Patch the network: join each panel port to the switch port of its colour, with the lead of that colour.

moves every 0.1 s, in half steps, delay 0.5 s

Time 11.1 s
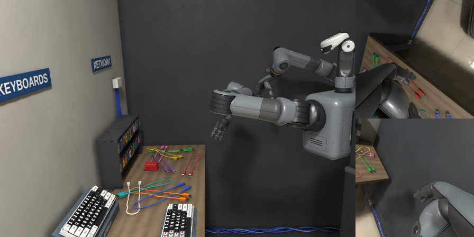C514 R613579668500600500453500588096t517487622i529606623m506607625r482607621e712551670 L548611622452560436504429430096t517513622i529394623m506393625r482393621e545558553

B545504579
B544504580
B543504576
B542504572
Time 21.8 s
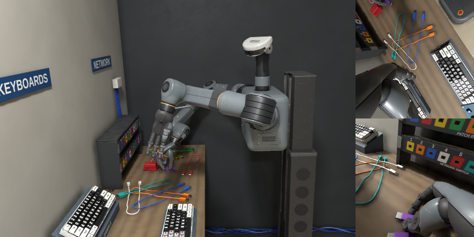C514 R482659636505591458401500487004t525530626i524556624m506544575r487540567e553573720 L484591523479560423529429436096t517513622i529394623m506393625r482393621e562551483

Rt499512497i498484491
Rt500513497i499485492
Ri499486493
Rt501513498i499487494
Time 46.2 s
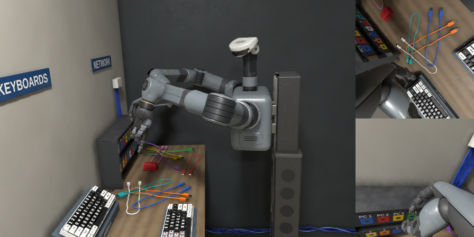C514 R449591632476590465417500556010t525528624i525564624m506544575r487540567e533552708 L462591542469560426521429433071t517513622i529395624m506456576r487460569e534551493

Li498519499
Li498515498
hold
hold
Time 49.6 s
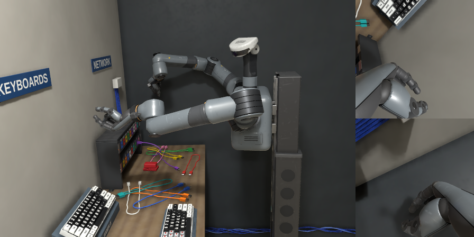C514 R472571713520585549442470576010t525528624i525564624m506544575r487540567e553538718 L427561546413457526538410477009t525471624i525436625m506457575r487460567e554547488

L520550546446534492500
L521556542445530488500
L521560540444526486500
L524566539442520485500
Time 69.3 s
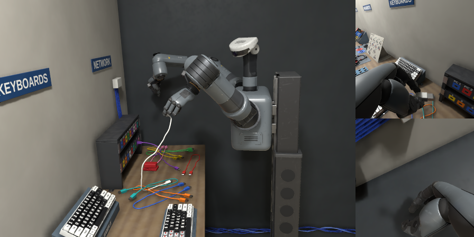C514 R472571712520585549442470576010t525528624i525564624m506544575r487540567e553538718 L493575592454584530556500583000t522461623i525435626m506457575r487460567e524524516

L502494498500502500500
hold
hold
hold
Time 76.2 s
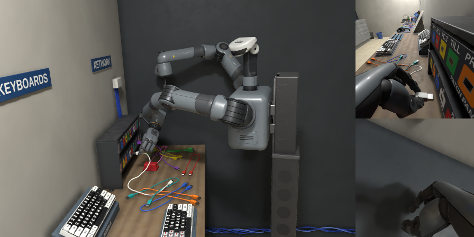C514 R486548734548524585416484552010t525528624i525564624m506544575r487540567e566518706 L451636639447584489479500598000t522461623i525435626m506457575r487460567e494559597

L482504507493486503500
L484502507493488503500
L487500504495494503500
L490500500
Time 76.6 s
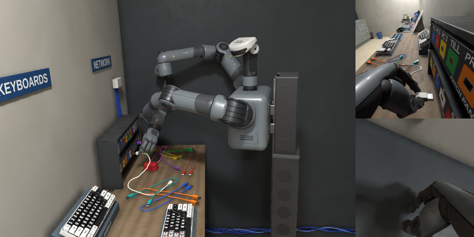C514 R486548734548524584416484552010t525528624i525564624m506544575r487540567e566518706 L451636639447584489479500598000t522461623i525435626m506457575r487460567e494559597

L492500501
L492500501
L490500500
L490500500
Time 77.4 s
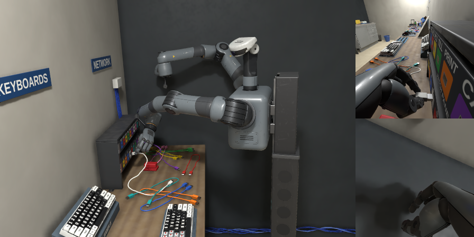C514 R486548734548524585416484552010t525528624i525564624m506544575r487540567e566518706 L445636640446582479470504595000t522461623i525435626m506457575r487460567e498567604

L494500499
L492498501
L492500499
L494500499
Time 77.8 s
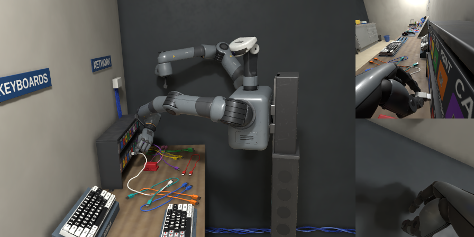C514 R486548734548524584416484552010t525528624i525564624m506544575r487540567e566518706 L444636640446582479470504595000t522460622i525434626m506457575r487460567e498567604

hold
hold
Lt503511502i500502498
Lt508526501
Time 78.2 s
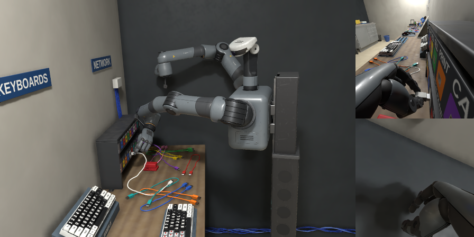C514 R486548734548524584416484552010t525528624i525564624m506544575r487540567e566519706 L444636640446582479470504595000t522460622i525434626m506457575r487460567e498567604

Lt514526500
Lt506521499i500504498
Lt501513501i500504499
R500500502 Lt497511502
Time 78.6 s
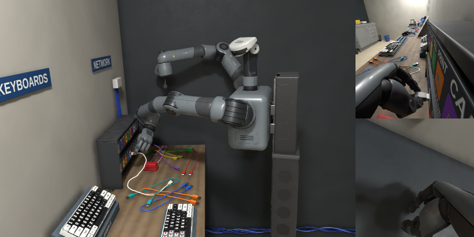C514 R486548734548524584416484552010t525528624i525564624m506544575r487540567e566519706 L444636640446582479470504595000t521459622i525434626m506457575r487460567e498567604

L493500503t494508503i500502501
R498502502 Lt494506502
Lt496505501i500502501
Lt500506501i500501501
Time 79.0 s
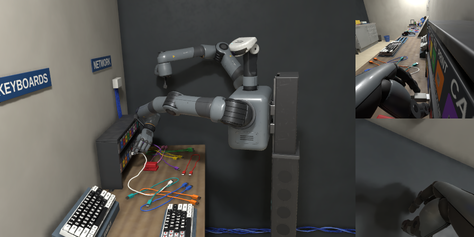C514 R486548734548524585416484552010t525528624i525564624m506544575r487540567e566519706 L444636640446582479470505595014t528476623i525436624m506457575r487460567e498567604

Lt504506501
Lt508507501i500500499
Lt510508500i500499499
L500504498502510498500t511508500i501496499
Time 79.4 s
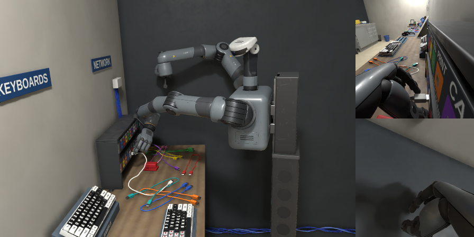C514 R486548734548524585416484552010t525528624i525564624m506544575r487540567e566518706 L443636640446582479470504595021t521484625i525437625m506457575r487460567e498567604

R496502499 L503504492502520498500i500497498
L504502489502526498500t505506499i500499499
L508500489504526499500t498505499i500502500
L512500490505526497500t490504500
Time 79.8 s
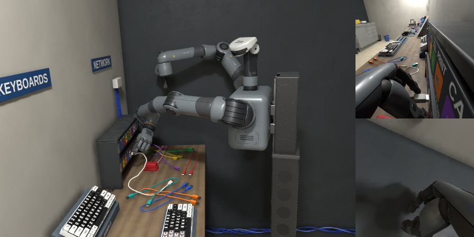C514 R487548734548524585416484552010t525528624i525564624m506544575r487540567e566518706 L444636640446582480470504595025t522488626i525436626m506457575r487460567e498567604

L514502490505526497500t490503500i500502501
L512502492503526496500t495502500
L510502492502524498500
L505500495502514498500t501500500
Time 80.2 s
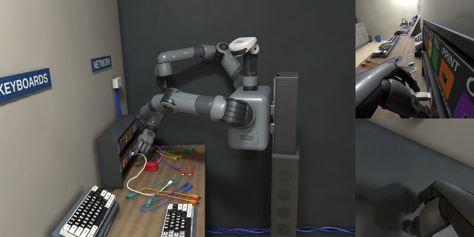C514 R486548734548524584416484552010t525528624i525564624m506544575r487540567e566519706 L445637639445582487483503598032t531493627i525433624m506457575r487460567e495562600

L502500498
hold
hold
L500498490
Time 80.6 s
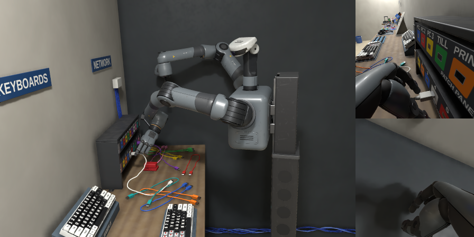C514 R486548734548524584416484552010t525528624i525564624m506544575r487540567e566519706 L447637638445583500500500600035t521498626i525435625m506457575r487460567e493554592

L498494479
L499494484
L499498494
hold
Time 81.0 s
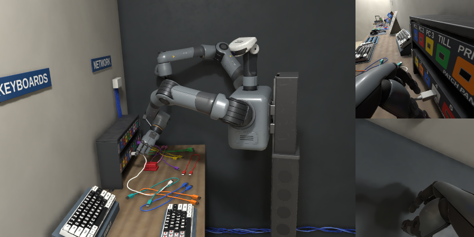C514 R486548734548524585416484552010t525528624i525564624m506544575r487540567e566519706 L448637637446584505509499600035t522498626i525435625m506457575r487460567e492552590

hold
R502500502 Lt503511498i499507500
R502498500 L502500500t503494499i499512498
Lt502477500i499513497
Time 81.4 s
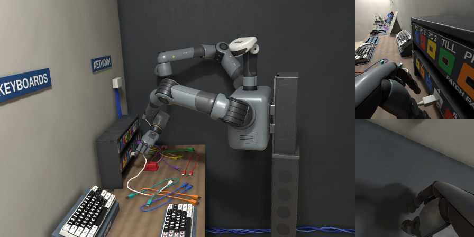C514 R486548734548524585416484552010t525528624i525564624m506544575r487540567e566519706 L447637634446584505508499600035t522498626i525435625m506457575r487460567e492551588

Lt500461499
Lt501469498
Lt501482498
R498500498 L498500498t502479494i500502499
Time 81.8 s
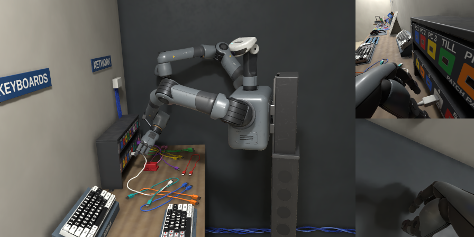C514 R486548734548524584416484552010t525528624i525564624m506544575r487540567e566519706 L447637635446584505508499600037t523500626i525437625m506457575r487460567e492551588

R498500498 Lt503474492i500505498
Lt504472490i500508496
Lt506474489i499512494
Lt508477489i499516492
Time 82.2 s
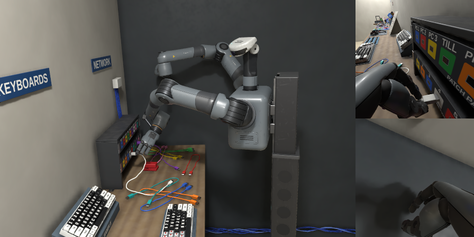C514 R486548734548524585416484552010t525528624i525564624m506544575r487540567e567518706 L448637635446584505508499600002t524471626i524448623m506457575r487460567e492551588

Lt509479490
hold
L491500496
L484500497
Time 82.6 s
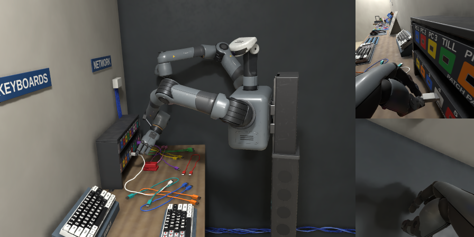C514 R486548734548524584416484552010t525528624i525564624m506544575r487540567e566518706 L448637635446584505509499600000t523462624i524444624m506457575r487460567e492551588

L480502496t501502500i499509497
L476502498t503504501i499513496
L472504499t505504500i499513495
L470504499t511499499i499514494
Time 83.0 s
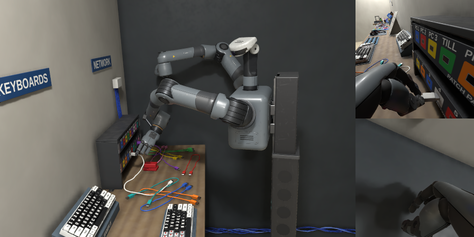C514 R486548734548524584416484552010t525528624i525564624m506544575r487540567e566519706 L448637635446584505509499600000t524459623i524443624m506457575r487460567e492551588

L464504500t516493498
R491504503 L461504503t517488497
hold
hold
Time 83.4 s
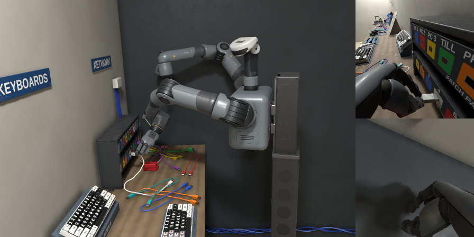C514 R487548734548524585416484552010t525528624i525564624m506544575r487540567e566518706 L447636635446584505509499600000t520464624i524448623m506457575r487460567e492551588

L478510496500498502500
R488504498 L491508492
R489502496 L492506490
Lt498490498i500493502
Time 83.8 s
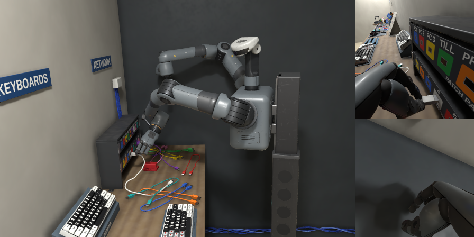C514 R488547734547524585416484552010t525528624i525564624m506544575r487540567e566518706 L447636635447585505509500600000t520466624i524451622m506457575r487460567e492552588

Lt496483495i501489503
Lt495476491i501489503
Lt500472488i501493502
Lt504470486i500501500
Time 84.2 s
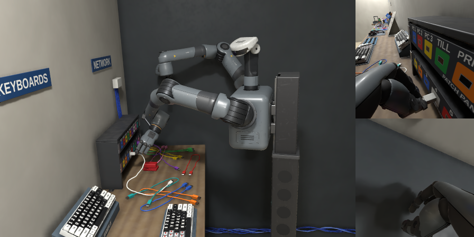C514 R488548734548524584416484552010t525528624i525564624m506544575r487540567e567518706 L447636636446584506510499599000t525468625i523454621m506457575r487460567e492551588

Lt505500496i501492500
R497498493 Lt508514498i501492500
R495498493 Lt511519498i501492500
Lt513521499i501493500
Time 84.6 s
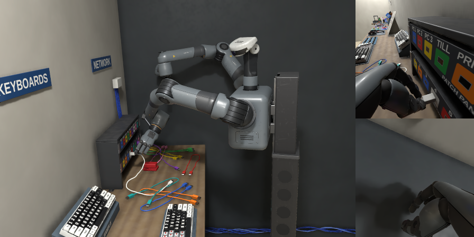C514 R487548735548524584416484552010t525528624i525564624m506544575r487540567e566518706 L446636636446584506510499599000t522465625i524446623m506457575r487460567e492551588

Lt511522500i500497500
R501502506 L495502503t505505502
Lt494492503i500502501
R506498501 L502498502t491484502
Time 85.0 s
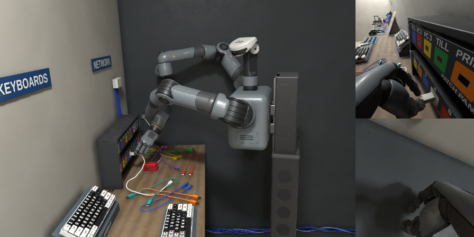C514 R487548735548525584416484552010t525528624i525564624m506544575r487540567e566519706 L446637636446584506510499600000t523465623i525441623m506457575r487460567e492551588

R504498499 Lt492486501i500502501
Lt496490500
R498500500 Lt497491499
Lt497487498
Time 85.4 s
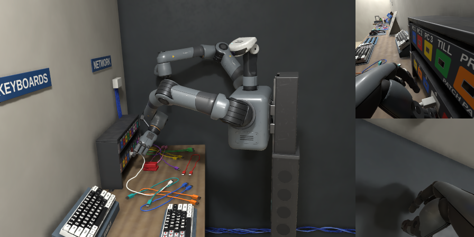C514 R486548734547524585416484552010t525528624i525564624m506544575r487540567e566519706 L445637634446584505509499600030t536491622i525434623m506457575r487460567e491551587

R498500498 Lt496485496
R499500496 L505502497t497484496
L514504501t499484495
R499498496 L514504502t502488496
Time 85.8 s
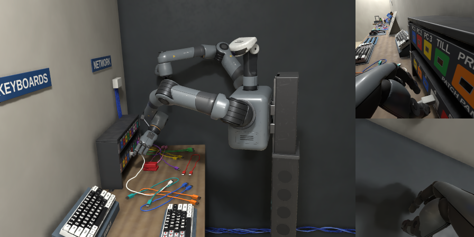C514 R487548734548524585416484552010t525528624i525564624m506544575r487540567e567518706 L445637635446584505509499600014t526477625i525436624m506457575r487460567e492552588

Lt505495498
Lt507503500
Lt508510502
L500498498t506515503
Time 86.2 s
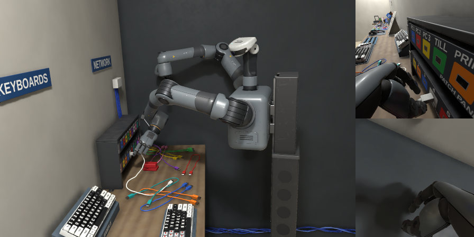C514 R486548735548524584416484552010t525528624i525564624m506544575r487540567e566519706 L446637636446584506509499600007t522470624i525436624m506457575r487460567e492552589

R502500498 Lt502504502i499511499
R504500503 L502500502t496488500
R502500502 L502500502t494485499i499511498
Lt495489499
